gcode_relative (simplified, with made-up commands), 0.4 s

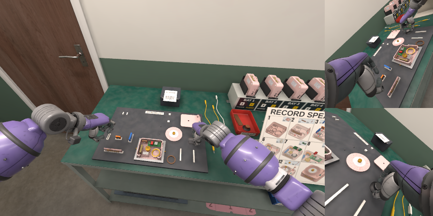R 494 -122 32, 1 -1 -100, 99 16 0, 17, tips 15 24 124, 15 70 126, 6 44 74, -10 40 66. L 414 263 136, 0 0 -100, -86 51 0, 6, tips 18 -32 107, 18 -62 108, 6 -44 74, -10 -40 66. Base. Head 5 45. Camera 102 7 624, 71 6 -70, 8 -100 0

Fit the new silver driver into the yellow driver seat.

T1 G91 G1 X0.0 Y0.0 Z0.0 A0.0 B0.0 C0.0 S7.5
T1 M100 (thumb) 0.2 6.2 0.0
T1 M100 (index) 0.7 -8.2 0.4
T2 G91 G1 X0.0 Y0.0 Z0.0 A0.0 B0.0 C0.0 S5.7
